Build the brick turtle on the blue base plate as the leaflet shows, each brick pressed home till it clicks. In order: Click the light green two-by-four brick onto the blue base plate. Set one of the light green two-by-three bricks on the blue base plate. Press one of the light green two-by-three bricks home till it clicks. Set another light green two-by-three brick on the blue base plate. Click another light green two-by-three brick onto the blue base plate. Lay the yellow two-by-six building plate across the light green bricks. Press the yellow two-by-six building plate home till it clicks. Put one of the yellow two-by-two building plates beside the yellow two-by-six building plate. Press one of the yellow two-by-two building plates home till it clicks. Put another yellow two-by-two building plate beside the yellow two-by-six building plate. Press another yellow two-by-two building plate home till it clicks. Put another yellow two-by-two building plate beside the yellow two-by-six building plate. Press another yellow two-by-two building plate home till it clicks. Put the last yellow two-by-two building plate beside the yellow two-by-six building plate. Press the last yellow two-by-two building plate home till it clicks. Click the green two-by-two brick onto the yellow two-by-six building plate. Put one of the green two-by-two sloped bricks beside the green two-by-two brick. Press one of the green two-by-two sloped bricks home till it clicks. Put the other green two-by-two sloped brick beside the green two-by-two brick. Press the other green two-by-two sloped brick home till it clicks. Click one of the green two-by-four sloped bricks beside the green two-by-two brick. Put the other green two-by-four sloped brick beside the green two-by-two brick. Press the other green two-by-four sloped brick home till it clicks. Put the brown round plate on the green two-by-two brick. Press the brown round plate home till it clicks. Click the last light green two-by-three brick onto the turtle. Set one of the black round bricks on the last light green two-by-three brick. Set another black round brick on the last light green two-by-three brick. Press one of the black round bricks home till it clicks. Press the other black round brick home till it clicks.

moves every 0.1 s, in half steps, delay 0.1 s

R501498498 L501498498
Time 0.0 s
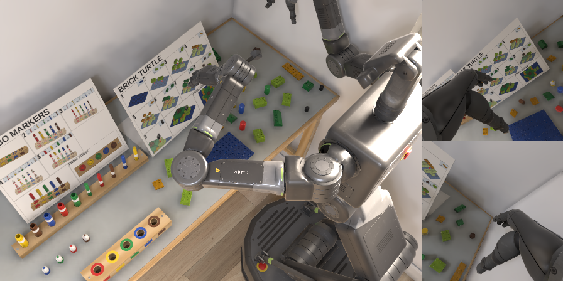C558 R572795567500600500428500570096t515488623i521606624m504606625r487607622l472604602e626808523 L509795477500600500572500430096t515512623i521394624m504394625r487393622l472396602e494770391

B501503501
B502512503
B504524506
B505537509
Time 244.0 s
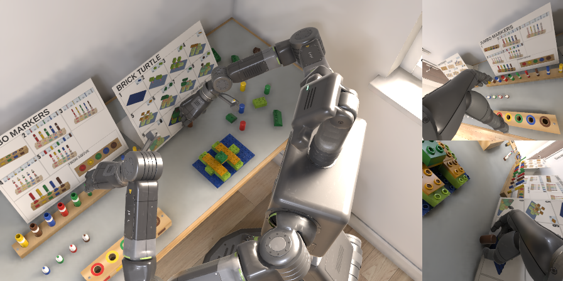C558 R492858492479596521428500430022t515521624i515572626m506544574r490540566l478539560e586777510 L444782386500600500595500468096t515512623i521394624m504394625r487393622l472396602e470775310

Rt500505500i500494500
Rt500504500i500494500
Rt500504500i500494500
Rt500505500i501494500
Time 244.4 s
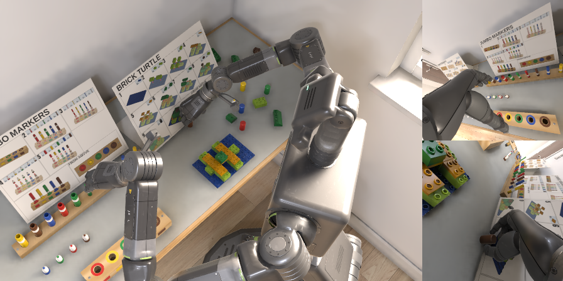C558 R492858492479596521428500430014t515526625i515566626m506544574r490540566l478539560e586777510 L444782386500600500595500468096t515512623i521394624m504394625r487393622l472396602e470775310

Rt500505500i501494500
Rt500501500i500497500
Rt500504499i500494498m500500499r500500499l501500499
Rt501509497i501490496m500500497r500500497l501500497
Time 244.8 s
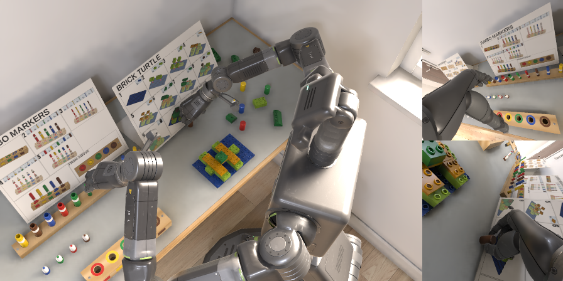C558 R492858492479596521428500430010t515528625i515562626m506544574r490540566l478539560e586777510 L444782386500600500595500468096t515512623i521394624m504394625r487393622l472396602e470775310

Rt501513496i502488496
Ri502490496m500500497r500500497l501500497
Rt501513497i502489497m500500497r500500497l501501497
Rt501512497m500500497
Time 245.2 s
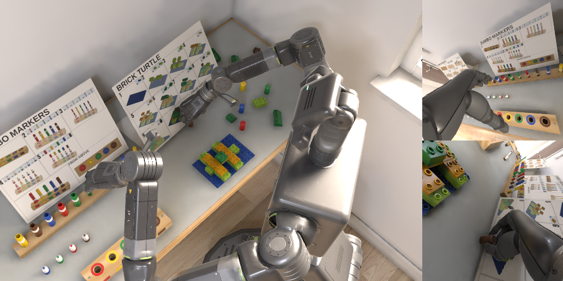C558 R492858492479596521428500430008t515529624i516560625m507544572r490540563l479539557e586777510 L444782386500600500595500468096t515512623i521394624m504394625r487393622l472396602e470775310

Ri502488496m500500497r500500497l500500498
Rm500500497r500500497l500500498
hold
R502494496m500500497r499501497l500501498
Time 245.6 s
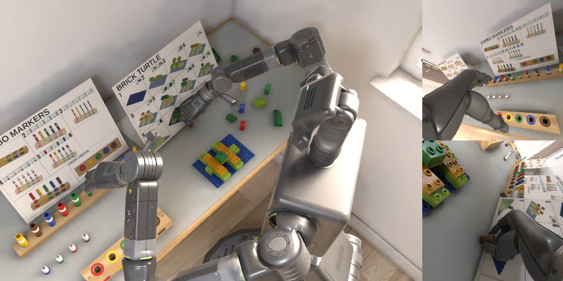C558 R492858492479596521428500430008t515530624i516561625m507544567r491540559l479539554e586777510 L444782386500600500595500468096t515512623i521394624m504394625r487393622l472396602e470775310

R506492494
R518490487m500500497
R529492479r500501499l500501499
R542494473
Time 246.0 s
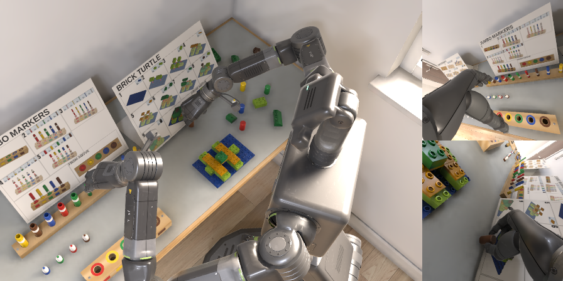C558 R494857490479596521428500430008t515530624i516561625m507544564r490541557l479540552e588776511 L444782386500600500595500468096t515512623i521394624m504394625r487393622l472396602e470775310

R548498469
R546500470m500501499r500502499l500501499
R537502474
R523502483
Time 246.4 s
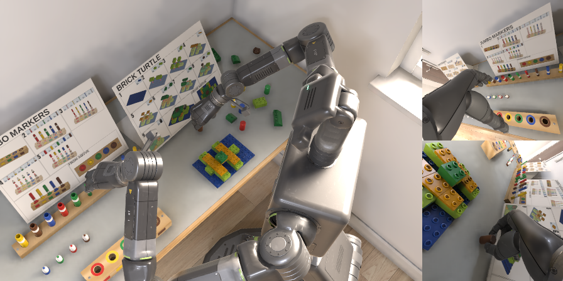C558 R503857485479596521428500430008t515530624i516561625m507545563r490542556l478542551e594772511 L444782386500600500595500468096t515512623i521394624m504394625r487393622l472396602e470775310

R512502490
R505502496
R501502498
hold
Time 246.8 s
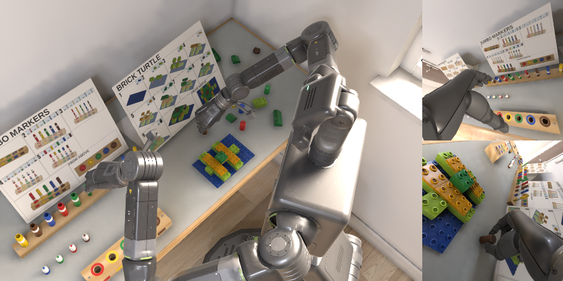C558 R505858483479596521428500430008t515530624i516561625m507545563r490543556l478542551e594772511 L444782386500600500595500468096t515512623i521394624m504394625r487393622l472396602e470775310

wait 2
Rt501506499i501494499
Rt499500500i500499500
Rt500499500i500501500
Rt500498500i500501500
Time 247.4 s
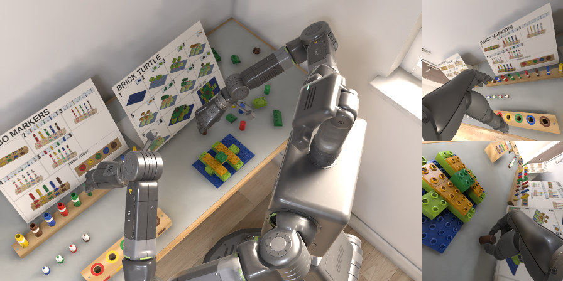C558 R505858483479596521428500430010t515528625i516562626m507545563r490543556l478542551e594772511 L444782386500600500595500468096t515512623i521394624m504394625r487393622l472396602e470775310

Ri500502500
Rt500498500i499503500
Rt500493500i499509500m500498503r500498504l500499503
Rt500492500i499511500m500499503
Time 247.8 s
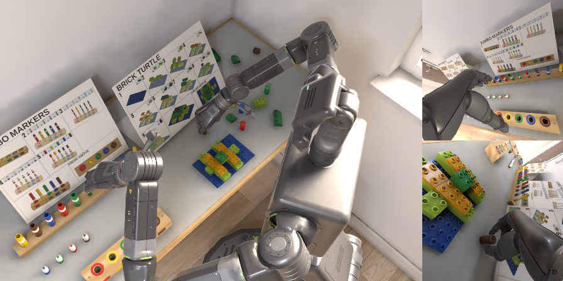C558 R505858483479596521428500430013t515527625i516564626m507545563r490543556l478542551e594772511 L444782386500600500595500468096t515512623i521394624m504394625r487393622l472396602e470775310

Rm500499508r500498507l501498506
Rm500499507l500499503
Rm499500506l500500503
Rm499500504r500500502l500500502
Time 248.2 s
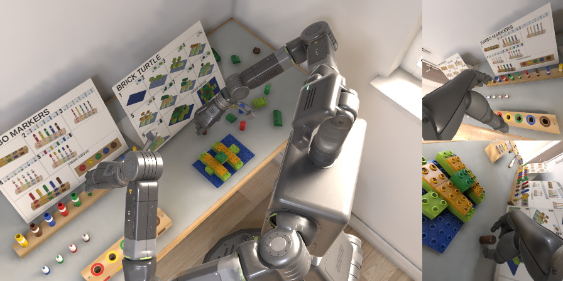C558 R505858483479596521428500430024t515519625i515575626m507543572r490541563l478540556e594772511 L444782386500600500595500468096t515512623i521394624m504394625r487393622l472396602e470775310

Rr500500502
Rm500500502r500500502
Rr500500502l501500501
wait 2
Rl500499501
R501494498
R501490498
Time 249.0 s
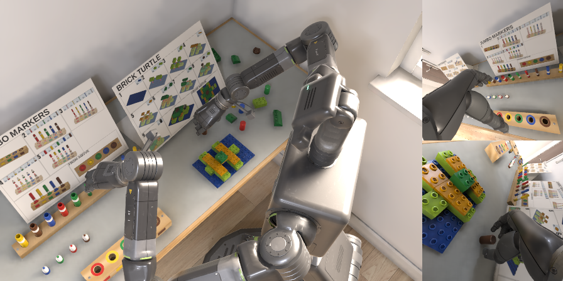C558 R505858483479596521428500430025t515519625i515575626m506543574r490541566l479539559e594772511 L444782386500600500595500468096t515512623i521394624m504394625r487393622l472396602e470775310

R501480498
R501472498
R501472498
R499482497
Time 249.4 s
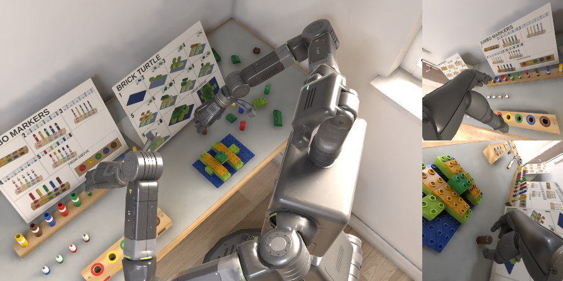C558 R505854483479596521428500430025t515519625i515575626m506543574r490541566l479539559e595769512 L444782386500600500595500468096t515512623i521394624m504394625r487393622l472396602e470775310

hold
hold
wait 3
R501500498
hold
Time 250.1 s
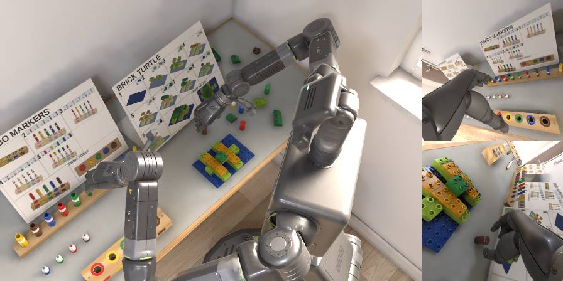C558 R505853483479596521428500430025t515519625i515575626m506543574r490541566l479539559e595769512 L444782386500600500595500468096t515512623i521394624m504394625r487393622l472396602e470775310

hold
hold
R512480502498508499500t500496500i500503500
R527462510499520497500
R547458530497536496500
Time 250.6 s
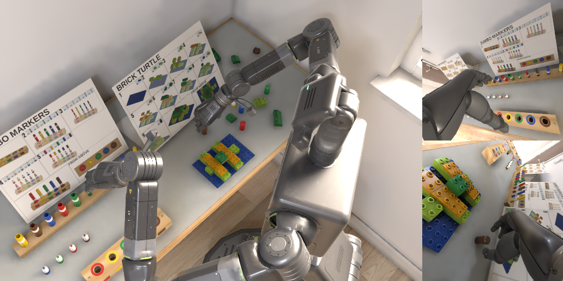C558 R506852484481596521426500433027t515517625i515576626m506543574r490541566l479539559e598766512 L444782386500600500595500468096t515512623i521394624m504394625r487393622l472396602e470775310

R562464549496548495500
R567472565493556496500
R561478576490560497500
R556482587490564497500
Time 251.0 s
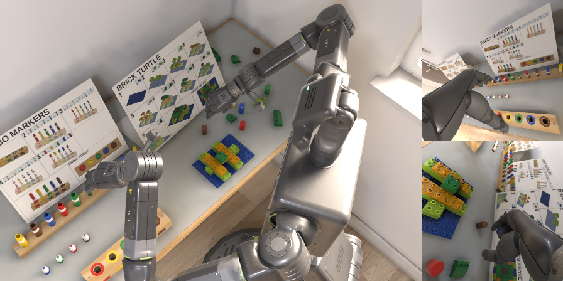C558 R519845495490597523408500461030t515515625i515578626m506543574r490541566l479539559e605750512 L444782386500600500595500468096t515512623i521394624m504394625r487393622l472396602e470775310

R554486602489572499500
R554490615489576499500
R550496622488578501500
R546498629490580502500
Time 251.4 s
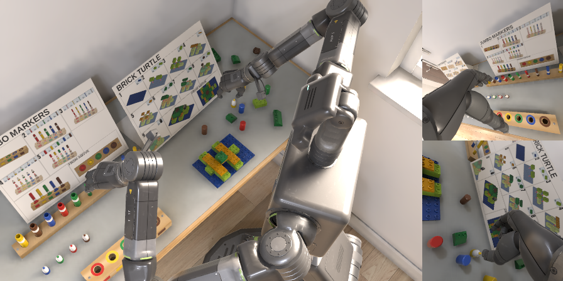C558 R530843516502599517400500509030t515515625i515578626m506543574r490541566l479539559e609740510 L444782386500600500595500468096t515512623i521394624m504394625r487393622l472396602e470775310

R538502627489578503500
R533506629491578504500
R525510631492580507500
R515514628494578508500
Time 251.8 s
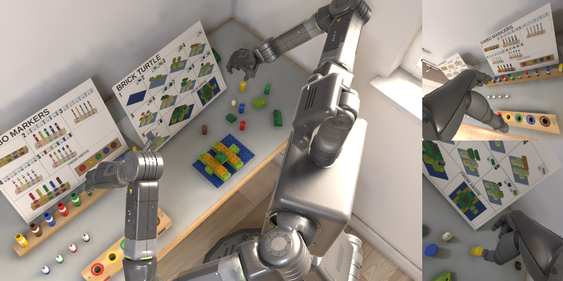C558 R538844542506600507420500559030t515515625i515578626m506543574r490541566l479539559e609742511 L444782386500600500595500468096t515512623i521394624m504394625r487393622l472396602e470775310

R504520627494576508500
R493522614496568507500
R486522590496556507500
R480518562499542506500
